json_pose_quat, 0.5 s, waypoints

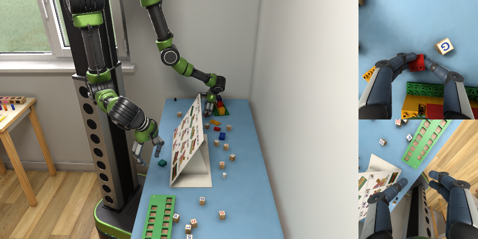R 374 -365 1017, 1 0 -100, -50 -87 0, 43, tips 0 -31 145, 12 30 147, -12 30 147. L 308 427 759, -22 -22 -95, -50 86 -8, 20, tips 0 19 144, 12 -12 144, -12 -23 147. Base. Camera 841 -1066 1693, -37 77 -53, 91 42 -3
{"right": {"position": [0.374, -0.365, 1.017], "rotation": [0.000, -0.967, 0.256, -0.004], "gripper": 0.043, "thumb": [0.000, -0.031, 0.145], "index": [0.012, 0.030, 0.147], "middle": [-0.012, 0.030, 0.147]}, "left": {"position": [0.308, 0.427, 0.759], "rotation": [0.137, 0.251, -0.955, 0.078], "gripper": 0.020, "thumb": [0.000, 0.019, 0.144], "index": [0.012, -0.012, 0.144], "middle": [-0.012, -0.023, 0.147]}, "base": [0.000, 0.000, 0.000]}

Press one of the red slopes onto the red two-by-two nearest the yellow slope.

{"right": {"gripper": 0.044, "thumb": [0.000, -0.031, 0.146]}, "left": {"position": [0.309, 0.431, 0.796], "rotation": [0.103, 0.301, -0.947, 0.050], "gripper": 0.005, "thumb": [0.000, 0.011, 0.141], "middle": [-0.012, -0.009, 0.143]}}
